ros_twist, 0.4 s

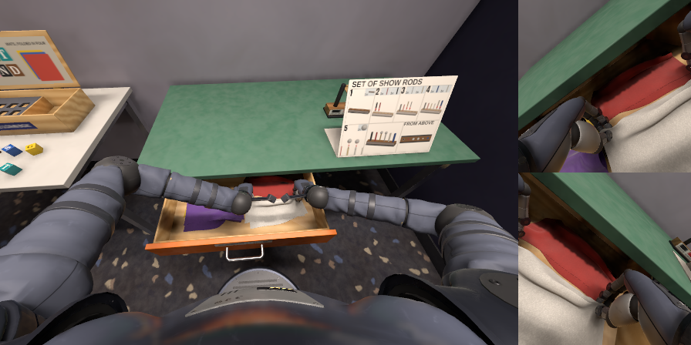R 472 -189 695, 0 0 -100, 100 3 0, 0, tips 16 37 124, 23 52 126, 5 52 126, -12 47 122, -27 49 109. L 467 18 695, 0 -6 -100, -100 -2 0, 0, tips 16 -42 123, 22 -55 126, 4 -55 125, -12 -49 122, -27 -51 109. Base. Head -3 54. Camera 123 -4 1380, 58 -3 -81, -5 -100 0

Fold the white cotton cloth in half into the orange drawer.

right_twist: {linear: {x: 0.000, y: 0.000, z: 0.000}, angular: {x: 0.00, y: 0.00, z: 0.00}}
right_gripper: {position: 0.014}
right_thumb: {thumb_x: -0.006, thumb_y: -0.079, thumb_z: 0.023}
right_index: {index_x: 0.004, index_y: 0.065, index_z: 0.016}
right_middle: {middle_x: -0.003, middle_y: 0.046, middle_z: 0.009}
right_ring: {ring_x: -0.002, ring_y: 0.051, ring_z: 0.000}
right_little: {little_x: -0.003, little_y: 0.051, little_z: 0.002}
left_twist: {linear: {x: 0.000, y: 0.000, z: 0.000}, angular: {x: 0.00, y: 0.00, z: 0.00}}
left_gripper: {position: 0.017}
left_thumb: {thumb_x: -0.007, thumb_y: 0.079, thumb_z: 0.020}
left_index: {index_x: 0.001, index_y: -0.060, index_z: 0.010}
left_middle: {middle_x: -0.001, middle_y: -0.042, middle_z: 0.007}
left_ring: {ring_x: -0.001, ring_y: -0.041, ring_z: 0.002}
left_little: {little_x: -0.003, little_y: -0.048, little_z: 0.002}
cmd_vel: {linear: {x: 0.000, y: 0.000}, angular: {z: 0.000}}
head: {pan: 0.00, tilt: 0.00}
